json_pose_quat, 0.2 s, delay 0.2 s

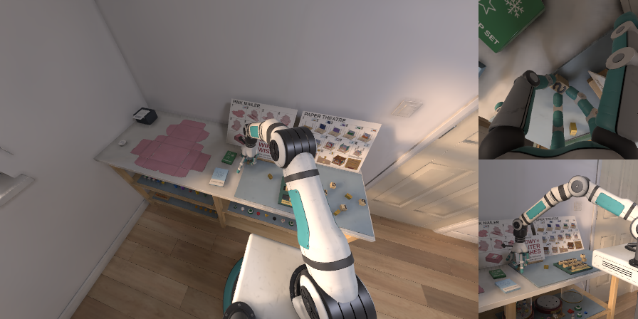R 624 337 36, 0 0 -100, -4 -100 0, 25, tips 0 -19 147, 107 -35 134, 13 18 147, -12 16 146, -106 -34 136. Base. Camera 15 212 827, 59 19 -78, 30 -95 0
{"arm": {"position": [0.624, 0.337, 0.036], "rotation": [0.001, -1.000, 0.021, 0.000], "gripper": 0.025, "thumb": [0.000, -0.019, 0.147], "index": [0.107, -0.035, 0.134], "middle": [0.013, 0.018, 0.147], "ring": [-0.012, 0.016, 0.146], "little": [-0.106, -0.034, 0.136]}, "base": [0.000, 0.000, 0.000]}

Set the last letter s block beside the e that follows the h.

{"arm": {"position": [0.621, 0.333, 0.062], "rotation": [0.002, -1.000, -0.012, -0.003], "gripper": 0.010, "thumb": [0.000, -0.015, 0.145], "index": [0.101, -0.033, 0.139], "middle": [0.009, 0.012, 0.145], "ring": [-0.010, 0.015, 0.145], "little": [-0.102, -0.033, 0.138]}}
